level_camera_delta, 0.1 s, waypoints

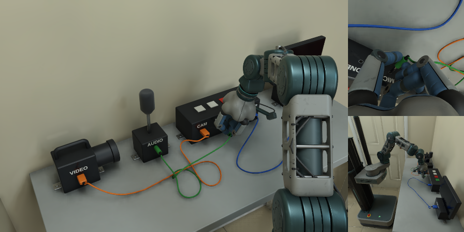R 155 726 873, -27 96 11, -90 -21 -38, 4, tips 0 -23 160, -15 0 129, 0 0 148, 22 0 96. Base. Camera 785, -1 60 80, 100 2 0

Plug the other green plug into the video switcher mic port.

R497500506499501501496t500513495i497500498m500490492r501500502 B500500500
